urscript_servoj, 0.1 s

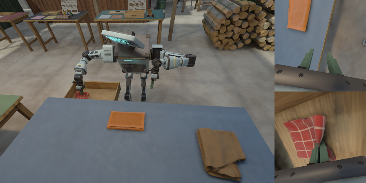R joints -27 66 41 108 67 -61 -86, 327 -599 690, 22 -7 -97, -97 1 -23, 3. L joints 138 60 -90 136 83 -79 -14, 449 201 962, 43 -15 -89, -90 1 -43, 39. Torso joints 332. Base. Camera 1259 178 1736, -69 -9 -72, -9 99 -4
servoj([-0.4783, 1.1524, 0.7116, 1.8781, 1.1697, -1.0713, -1.4960]) # right
rq_move(249) # right
servoj([2.4153, 1.0433, -1.5680, 2.3751, 1.4505, -1.3845, -0.2454]) # left
rq_move(163) # left
set_torso([0.332])
set_base([0.000, 0.000, 0.0000])

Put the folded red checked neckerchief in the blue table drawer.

servoj([-0.4812, 1.1543, 0.7015, 1.8749, 1.1628, -1.0702, -1.4931]) # right
rq_move(243) # right
set_base([0.000, 0.000, -0.0001])
